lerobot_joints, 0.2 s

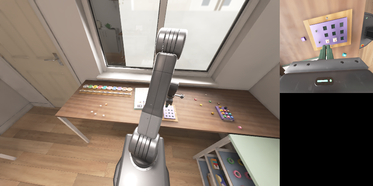R joints 16 43 102 0 36 81, 450 -181 78, 0 0 -100, -99 12 0, 3. Torso joints 434. Base. Camera -87 7 739, 71 7 -70, 10 -100 0
{"j1.pos": 16.2, "j2.pos": 42.8, "j3.pos": 101.6, "j4.pos": 0.0, "j5.pos": 35.6, "j6.pos": 80.7, "grip.pos": 3, "t1.pos": 433.8, "forward.pos": 0.0, "left.pos": 0.0, "turn_left.pos": 0.0}

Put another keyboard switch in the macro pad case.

{"j1.pos": 18.6, "j2.pos": 40.5, "j3.pos": 108.6, "j4.pos": 0.0, "j5.pos": 31.0, "j6.pos": 73.8, "grip.pos": 0, "t1.pos": 433.7, "forward.pos": 0.1, "left.pos": -0.1, "turn_left.pos": 0.0}
